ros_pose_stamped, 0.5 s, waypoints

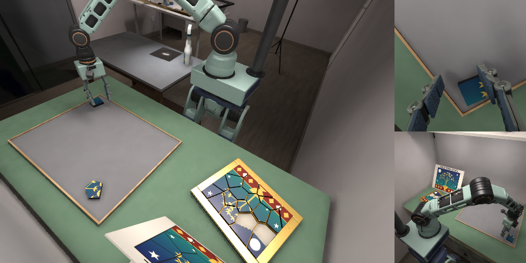R 380 -421 63, -1 1 -100, 96 -29 -1, 62. Base. Camera 754 327 628, -62 -33 -71, -56 82 11
pose: {position: {x: 0.3802, y: -0.4211, z: 0.0628}, orientation: {x: -0.803, y: -0.595, z: -0.001, w: 0.007}}
gripper: {position: 0.0617}
base: {forward: 0.0000, left: 0.0000, turn_left: 0.000}

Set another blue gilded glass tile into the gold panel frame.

pose: {position: {x: 0.3818, y: -0.4666, z: 0.0548}, orientation: {x: -0.763, y: -0.646, z: -0.001, w: 0.001}}
base: {forward: -0.0001, left: 0.0002, turn_left: 0.000}
